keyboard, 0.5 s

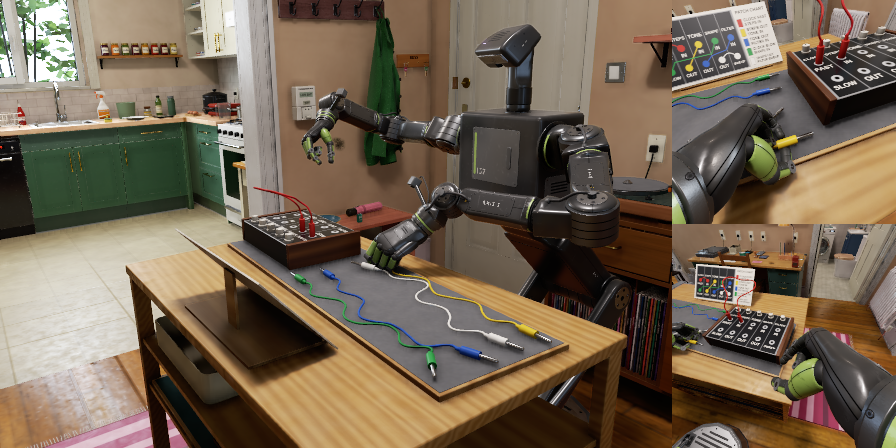R -43 252 1607, 30 81 -50, -86 1 -50, 13, tips 15 27 125, 15 66 125, 6 44 74, -10 40 66, -22 39 59. L 91 441 1214, -27 87 42, 86 3 50, 6, tips 17 -31 107, 18 -62 108, 6 -43 74, -10 -40 66, -21 -39 60. Base. Camera 450, -1 27 96, 100 3 0

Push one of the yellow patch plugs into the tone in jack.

L> x6 thumb 0 -4 -2 index 1 6 -2 middle 0 0 -2 ring 0 0 -2
